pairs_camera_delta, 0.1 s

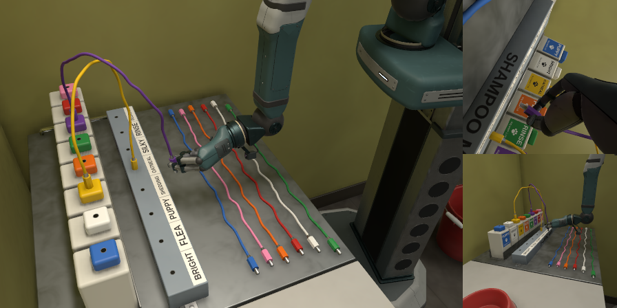R -131 15 935, -93 11 35, -24 52 -82, 1, tips 18 35 124, 18 59 125, 7 45 63. Base. Camera 726, 1 -77 -64

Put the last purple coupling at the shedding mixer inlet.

position x=-45 y=+13 z=-10 rotation rx=+5.0 ry=-4.5 rz=+4.0 grip=-1 thumb thumb_x=+2 thumb_y=+24 thumb_z=-10 index index_x=+2 index_y=-24 index_z=-11 middle middle_x=+0 middle_y=+0 middle_z=+0 | base forward=+0 left=+0 turn_left=+0.0
